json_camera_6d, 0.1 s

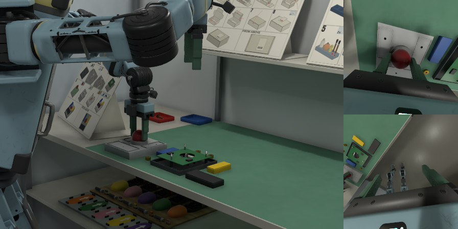R 51 -131 1362, -2 97 24, 13 24 -96, 110. L -115 72 1947, -2 97 25, 68 19 -71, 51. Base. Camera 1362, 2 -97 -23
{"right": {"position": [0.051, -0.131, 1.362], "rotation": [0.991, -0.013, 0.134, 0.133, 0.236, -0.963], "gripper": 0.110}, "left": {"position": [-0.115, 0.072, 1.947], "rotation": [0.735, -0.156, 0.660, 0.678, 0.191, -0.709], "gripper": 0.051}, "base": [0.000, 0.000, 0.000]}

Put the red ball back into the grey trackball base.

{"right": {"position": [0.051, -0.131, 1.362], "rotation": [0.991, -0.012, 0.134, 0.133, 0.236, -0.963], "gripper": 0.110}, "left": {"position": [-0.115, 0.062, 1.945], "rotation": [0.735, -0.156, 0.661, 0.678, 0.191, -0.709], "gripper": 0.045}, "base": [0.000, 0.000, 0.000]}
